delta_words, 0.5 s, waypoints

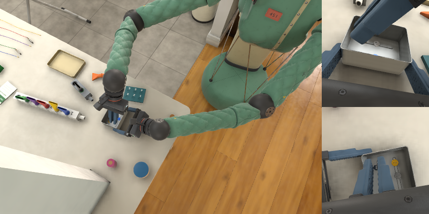R -218 878 285, -17 87 -47, -93 2 38, 9. L -190 913 301, -84 42 35, 38 0 92, 100. Camera 937, -1 93 37, 100 1 0

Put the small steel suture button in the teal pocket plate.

R right 29 up 22 away 98 tipleft 1 close 1 L away 1 tipaway 0 close 4
